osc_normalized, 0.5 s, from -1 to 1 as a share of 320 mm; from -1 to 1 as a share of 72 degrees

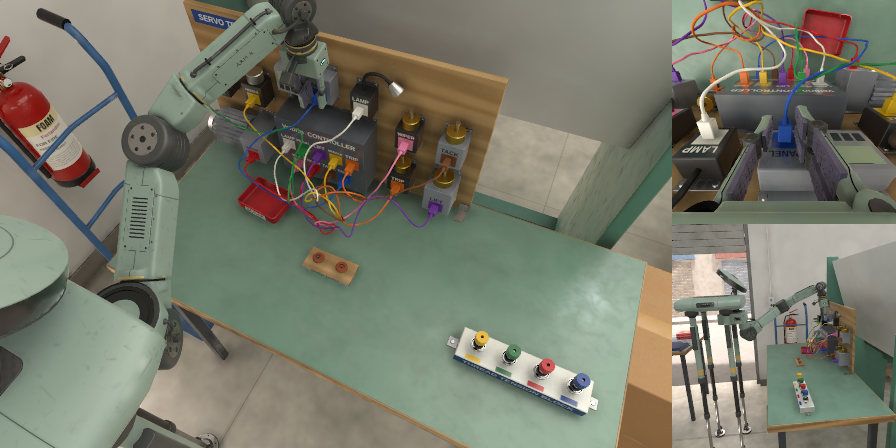R 835 -34 308, 12 0 -99, -1 100 0, 28. Base. Camera 143 -494 1008, 48 30 -83, 45 -89 -6

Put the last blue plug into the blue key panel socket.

[-0.047, 0.006, 0.035, 0.000, 0.000, 0.000, 0.47, 0.000, 0.000, 0.000]
